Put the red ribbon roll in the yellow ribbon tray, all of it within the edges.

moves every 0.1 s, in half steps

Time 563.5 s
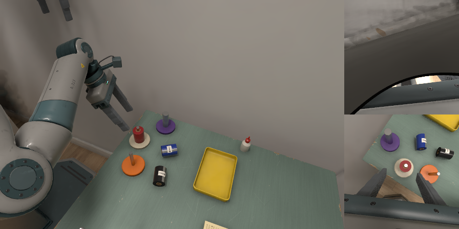C545 R461631371538592501503500400082e433579286 L387575454500600500586500448128e342436466

hold
hold
R512518491500502500500
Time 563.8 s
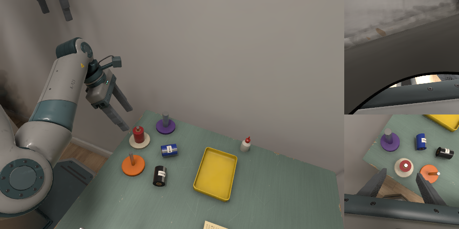C545 R461631371538592501503500400082e433579286 L387575454500600500586500448128e342436466

R525540486500504500500
R536566482500506500500
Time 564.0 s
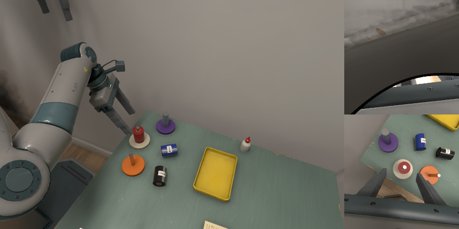C545 R464635370538593500501500400082e433579285 L386575454500600500586500448128e342436466

R537576486500506500500e490504495
R535576491e492506501
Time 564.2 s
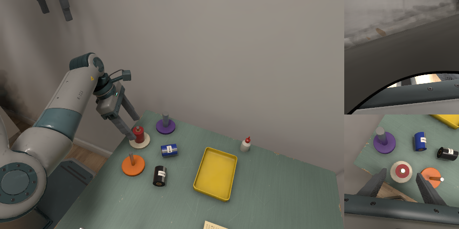C545 R467643369538593500499500400082e431579285 L387575454500600500586500448128e342436466

R528566496e496508506
R519548499e496508506
